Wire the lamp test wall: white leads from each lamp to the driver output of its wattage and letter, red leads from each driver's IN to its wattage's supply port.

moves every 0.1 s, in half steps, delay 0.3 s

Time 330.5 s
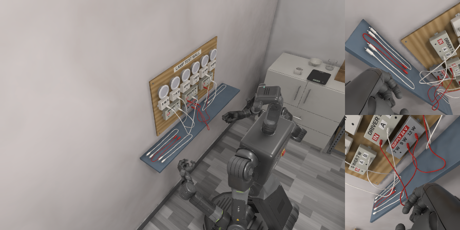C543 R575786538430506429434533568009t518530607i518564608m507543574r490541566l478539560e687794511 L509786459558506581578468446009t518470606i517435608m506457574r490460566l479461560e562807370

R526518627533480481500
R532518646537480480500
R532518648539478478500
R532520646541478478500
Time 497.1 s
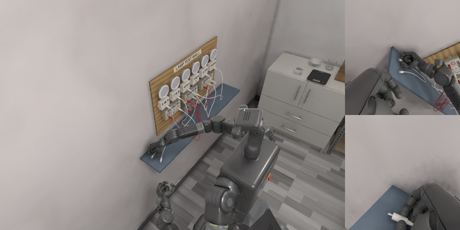C543 R447817492476590464412495546000t518535606i519555608m507543566r490541558l479540553e557768514 L479786422558506581578467447009t517470606i517436608m506457574r490460566l479462559e517783306

Rt500508496i501491495m500501499r499501499
Rt501508495m500501499r500502499
hold
R502498500
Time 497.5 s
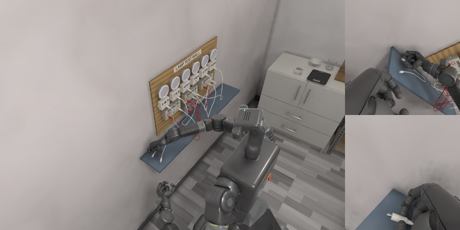C543 R448814491476590464412495546000t518535606i522555609m507544563r490542556l478542551e559767516 L480786422558506581578467447009t517470606i517436608m506457574r490460566l479462559e517783306

R510486498494508498500
R522472497486516497500
R538454498476528495500
R550440494466536494500e537494528
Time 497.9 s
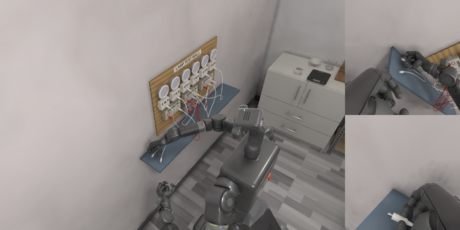C543 R448814491476590464412495547000t518535606i519555608m507545562r490543555l478542551e559767516 L480786422558506581578467447009t517470606i517436608m506457574r490460566l479462559e517783306

R558428495460544492500t501510495i502491494
R560426497458544492500t501512494i502489493
R560430501458546490500t502514492i503487491
R560434505458546490500t502516491i502485490
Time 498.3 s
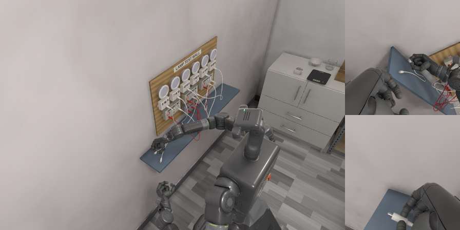C543 R456804490471584454423507563000t518535606i519555608m507545562r490543555l478542551e564767519 L480786422558506581578467447009t517470606i517436608m506457574r490460566l479462559e517783306

R556438510458546490500t502518489i501483488
R553440514458544492500t502519488i503482487
R553442518458544492500
R553444522458544490500e531488517
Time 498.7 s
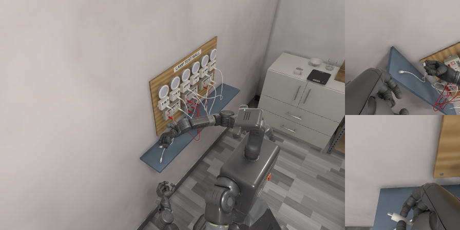C543 R466790489459572444446530579000t518535606i519555608m507545562r490543555l478542551e571766524 L480786422558506581578467447009t517470606i517436608m506457574r490460566l479462559e517783306

R553446522458546490500e529486517
R551444524458546490500
R553446522458546490500
R551444524458544492500
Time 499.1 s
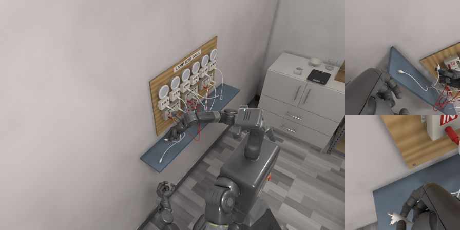C543 R476779493445559441472554579000t518535606i519555608m507545562r490543555l478542551e578765527 L480786422558506581578467447009t517470606i517436608m506457574r490460566l479462559e517783306

R551446524458544492500
R551446526458546492500
R552454538460544492500
R552464554462542492500
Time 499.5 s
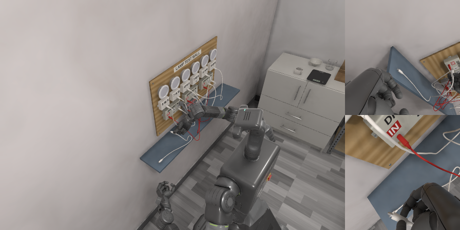C543 R485768497430546446499575566000t518535606i519555608m507545562r490543555l478542551e583763530 L480786422558506581578467447009t517470606i517436608m506457574r490460566l479462559e517783306

R546482580466536493500
R536496598472528495500
R510510597482516497500t502516490i503485490
R480514581t502511493i502489493m500500499l500501499
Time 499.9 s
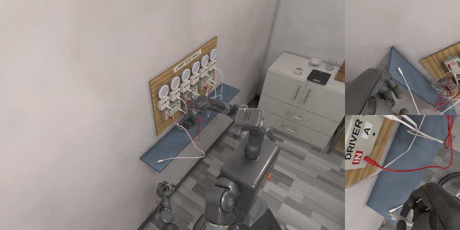C543 R495759506418538458519589542000t518535606i519555608m507545562r490543555l478542551e590762532 L480786422558506581578467447009t517470606i517436608m506457574r490460566l479462559e517783306

R459516564t502509495i502491495
R451516558t502508495i502492495
R466520551502502500500t501511494i501490494m500500501l500499500
R486524545t501513492i501488492
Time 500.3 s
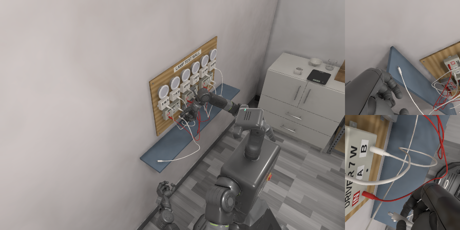C543 R495761523414535462524592530000t519535606i519555608m507545562r490543555l478542550e596762533 L480786422558506581578467447009t517470606i517436608m506457574r490460566l479462559e517783306

R504528540t501515491i503487491
R512530539t501511494i502490494e520502503
R512530537t501508496i502492496
R513528533t500509496i502490495
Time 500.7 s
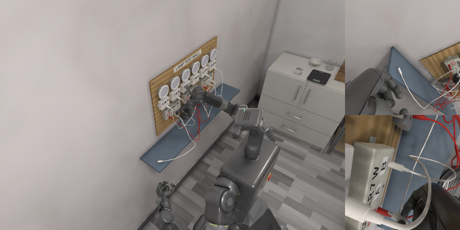C543 R489765533414535462525592530000t519535605i519555608m507545562r490543555l478542550e592762532 L480786422558506581578467447009t517470606i517436608m506457574r490460566l479462559e517783306

R509518522
hold
R500502504
hold
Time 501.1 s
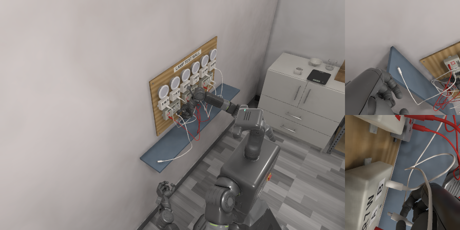C543 R491770539414535463525592530000t519535606i519555608m507545562r490543555l477542550e595763533 L480786422558506581578467447009t517470606i517436608m506457574r490460566l479462559e517783306

hold
hold
hold
hold
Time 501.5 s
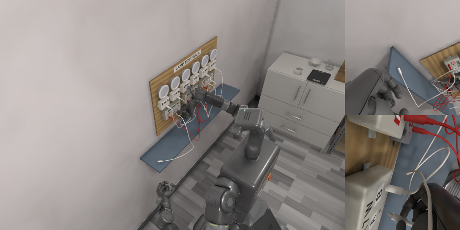C543 R492772540414536463525592531000t518535606i519555608m507545562r490543555l477542550e596763533 L480786422558506581578467447009t517470606i517436608m506457574r490460566l479462559e517783306

hold
hold
hold
hold
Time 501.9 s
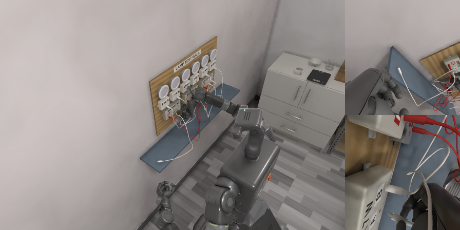C543 R492772540414536463525592531000t518535606i519555608m507545562r490543555l477542550e596763533 L480786422558506581578467447009t517470606i517436608m506457574r490460566l479462559e517783306

hold
R492498508498498500500
R485498515
R481498517
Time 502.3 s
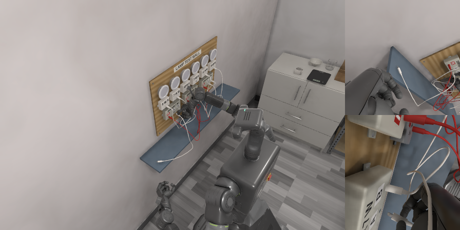C543 R492772540414535463525592531000t518535606i519555608m507545562r490543555l477542550e596763533 L480786422558506581578467447009t517470606i517436608m506457574r490460566l479462559e517783306

R485498515500502502500t501512494i503488492
R489496512504508504500t501514493i503486491r500500501
R496496510504514504500t502516491i504484489
R494496510504510504500t502518490i504482488
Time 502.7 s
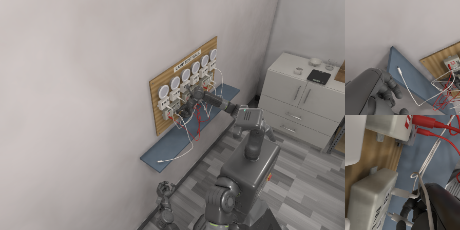C543 R490772542414535462525592530000t518535606i519555608m507545562r490543555l477542550e594762532 L480786422558506581578467447009t517470606i517436608m506457574r490460566l479462559e517783306

R489494512t503520488i505481486
R485494515t503521487i505480485
R481494517
R483494515
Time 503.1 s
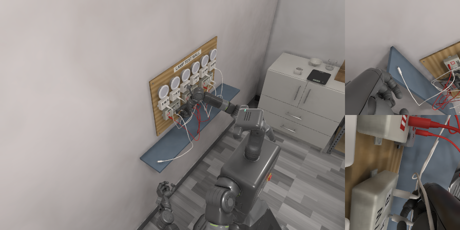C543 R489771543411534469525592530000t517535606i519555609m507545562r490543556l478542550e594763532 L480786422558506581578468447009t517470606i517436608m506457574r490460566l479462559e517783306

R485492513
hold
hold
R487494513502500502500
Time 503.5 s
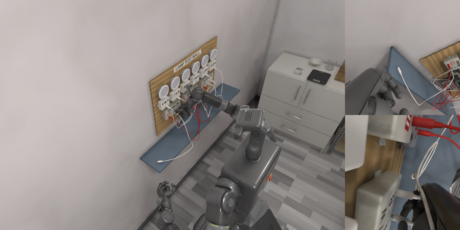C543 R488771544411534469525592530000t516536606i518555609m507545562r490543556l478542550e592763532 L480786422558506581578468447009t517470606i517436608m506457574r490460566l479462559e516783306

R491492512
R495492512
R495492512
hold
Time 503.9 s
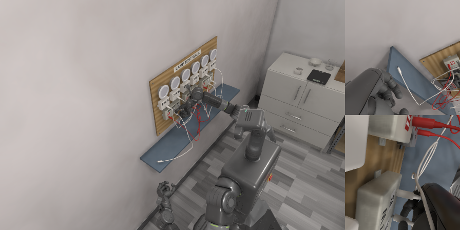C543 R488771544411534470525592529000t515536606i518555609m507545562r490543556l478542550e592763532 L480786422558506581578468447009t517470606i517436608m506457574r490460566l479462559e516783306

R491492514
R489492516
hold
hold
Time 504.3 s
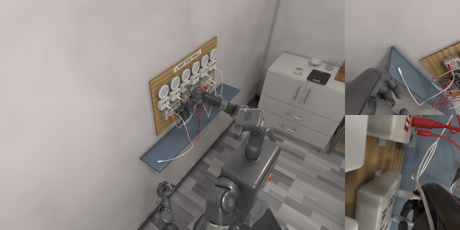C543 R488771544411534470525592529000t515536606i518555609m507545562r490543556l478542550e592763532 L480786422558506581578467447009t517470606i517436608m506457574r490460566l479462559e516783306

R489492516
hold
hold
hold
R493492512
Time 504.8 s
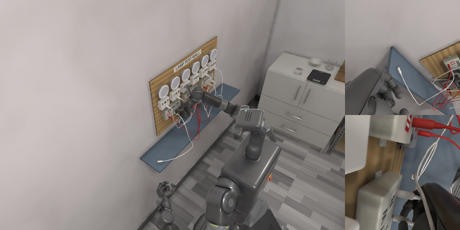C543 R488771544411534470526592529000t515536606i518555609m507545562r490543556l478542550e592762532 L480786422558506581578468447009t517470606i517436608m506457574r490460566l479462559e516783306

R495490512
hold
R493490514
R491490516
R487492517
hold
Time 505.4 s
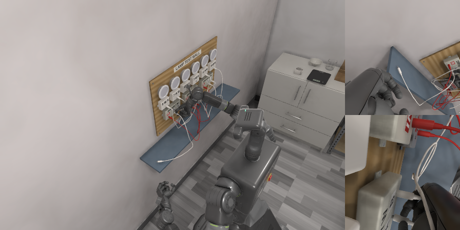C543 R488771544411534470526592529000t515536606i518555609m507545562r490543556l478542550e592762532 L480786422558506581578467447009t517470606i517436608m506457574r490460566l479462559e516783306

hold
hold
hold
hold
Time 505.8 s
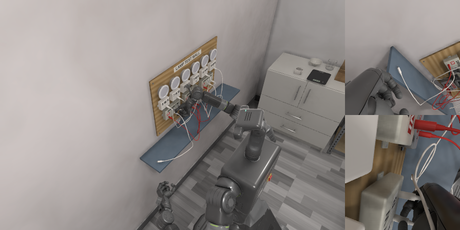C543 R487771545411534470526592529000t515536606i518555609m507545562r490543556l478542550e591762532 L480786422558506581578468447009t517470606i517436608m506457574r490460566l479462559e516783306

R500494504
R506498496
R508498494t504521487i505478484
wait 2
R504496498t503522486i505478483
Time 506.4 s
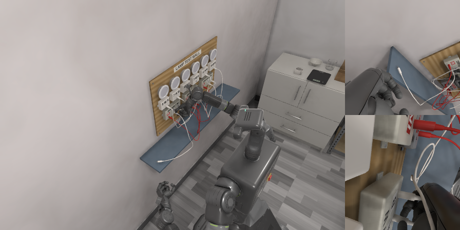C543 R487771545411534470525592530000t516536606i518555609m507545562r490543556l478542550e592763532 L480786422558506581578467447009t517470606i517436608m506457574r490460566l479462559e516783306

hold
R504496498500498500500t503520487i505480485m500500501l501500501
Rt502511493i502491491m500499505r500500503l501498502
Rt501499498i500504497m500498510r500496506l501498504
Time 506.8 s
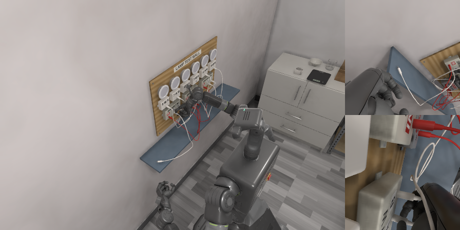C543 R488771545411534470525592530000t517536607i519555610m507545562r490543556l478542550e593763532 L479786422558506581578467447009t517470606i517436608m506457574r490460566l479462559e517783306

Rt500494500i499509498m500500507r500497508l501498505
Rt499493501i499509499m500500503l500499504
Rt499494501i499508500m500500502r500500504
Rt500499500m500500502l500500502
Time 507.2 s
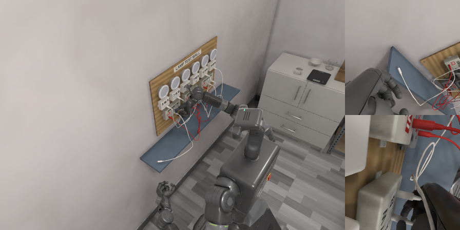C543 R488771545411534470525592530000t518535606i518557608m507543570r490541560l478540553e593763532 L480786422558506581578467447009t517470606i517436608m506457574r490460566l479462559e517783306

R498500502m500500503
Rt500503499i500499500l501500502
Rt501506497i501494498m500500499r500500498l501501500
R506498494t501508496i502491497m500500497r500500497l501501498
